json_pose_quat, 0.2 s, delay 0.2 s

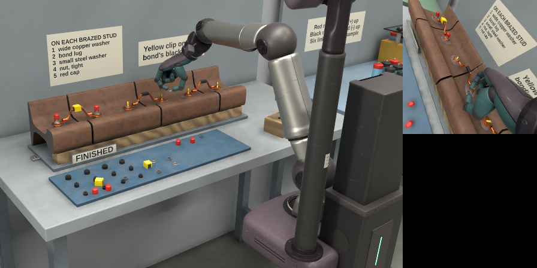R 634 57 943, 0 0 -100, 81 59 0, 6, tips 18 32 106, 18 61 108, 6 44 65, -10 42 57, -22 41 52. Base. Camera -712 1003 1539, 71 -57 -41, -61 -79 4
{"arm": {"position": [0.634, 0.057, 0.943], "rotation": [0.001, -0.451, -0.892, 0.002], "gripper": 0.006, "thumb": [0.018, 0.032, 0.106], "index": [0.018, 0.061, 0.108], "middle": [0.006, 0.044, 0.065], "ring": [-0.010, 0.042, 0.057], "little": [-0.022, 0.041, 0.052]}, "base": [0.000, 0.000, 0.000]}

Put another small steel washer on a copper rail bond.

{"arm": {"position": [0.684, 0.057, 0.927], "rotation": [0.000, -0.495, -0.869, 0.004], "gripper": 0.000, "thumb": [0.018, 0.035, 0.105], "index": [0.018, 0.057, 0.106], "middle": [0.006, 0.045, 0.065], "ring": [-0.010, 0.041, 0.058], "little": [-0.021, 0.041, 0.052]}}
